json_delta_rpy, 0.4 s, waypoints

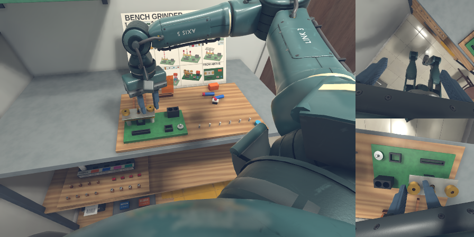R 444 -234 95, -1 0 -100, 18 98 0, 33. L 376 179 340, 0 0 -100, 0 -100 0, 110. Base. Head -40 46. Camera 91 -52 441, 53 -45 -72, -65 -76 0

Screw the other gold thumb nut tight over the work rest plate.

{"right": {"position": {"x": -0.1, "y": -0.3, "z": 0.1}, "rotation": {"roll": 0.2, "pitch": -0.2, "yaw": 51.1}}, "left": {"position": {"x": 0.1, "y": 0.2, "z": 0.6}}, "base": {"forward": -0.1, "left": 0.0, "turn_left": 0.0}}
